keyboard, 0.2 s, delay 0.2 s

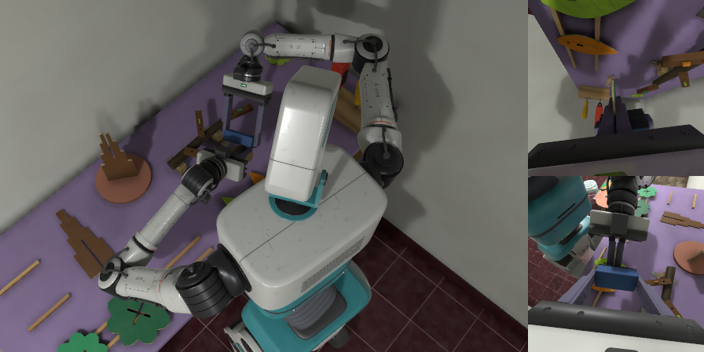R -44 1221 813, -12 80 -59, -88 18 43, 89. L -28 1265 805, 45 54 71, -89 18 43, 3. Base. Camera 1422, 1 87 49, 100 -2 0

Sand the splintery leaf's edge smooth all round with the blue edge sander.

R> d4 r2 s3 x10 L> x3
